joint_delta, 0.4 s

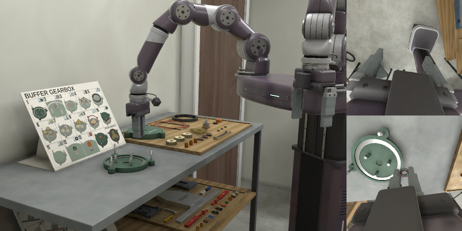R joints 15 49 23 81 -1 28 35, 482 -302 102, -1 0 -100, -76 -65 1, 20. L joints 39 -1 22 132 0 27 -39, 248 341 274, 0 0 -100, 0 -100 0, 94. Torso joints 867. Base. Camera 980 1118 483, -40 -89 -20, -91 41 1

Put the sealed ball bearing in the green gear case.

R425614430350500602580480 L501499500501501500499500 B500500500
